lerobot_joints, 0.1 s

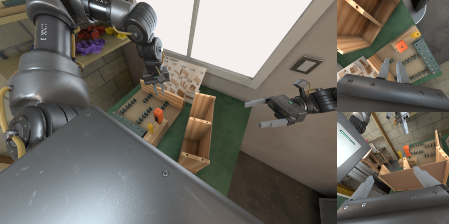R joints 86 31 -85 75 -71 64 38, 502 -105 396, -54 77 -34, 84 47 -27, 110. L joints 123 50 -120 130 -67 14 29, 420 300 354, 2 -12 -99, -67 74 -10, 21. Torso joints 877. Base. Head 34 55. Camera 110 41 762, 47 32 -82, 56 -83 0
{"right_j1.pos": 85.5, "right_j2.pos": 30.7, "right_j3.pos": -85.5, "right_j4.pos": 75.0, "right_j5.pos": -71.3, "right_j6.pos": 64.0, "right_j7.pos": 38.1, "right_grip.pos": 100, "left_j1.pos": 122.7, "left_j2.pos": 50.4, "left_j3.pos": -120.0, "left_j4.pos": 129.7, "left_j5.pos": -67.1, "left_j6.pos": 13.8, "left_j7.pos": 29.5, "left_grip.pos": 19, "t1.pos": 877.1, "forward.pos": 0.0, "left.pos": 0.0, "turn_left.pos": 0.0, "pan.pos": 33.9, "tilt.pos": 55.4}

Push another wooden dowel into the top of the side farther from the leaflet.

{"right_j1.pos": 85.6, "right_j2.pos": 30.7, "right_j3.pos": -85.5, "right_j4.pos": 75.0, "right_j5.pos": -71.3, "right_j6.pos": 64.0, "right_j7.pos": 38.1, "right_grip.pos": 100, "left_j1.pos": 119.5, "left_j2.pos": 58.3, "left_j3.pos": -122.6, "left_j4.pos": 130.0, "left_j5.pos": -67.4, "left_j6.pos": 11.2, "left_j7.pos": 25.8, "left_grip.pos": 19, "t1.pos": 877.0, "forward.pos": 0.0, "left.pos": 0.0, "turn_left.pos": 0.0, "pan.pos": 33.8, "tilt.pos": 55.4}
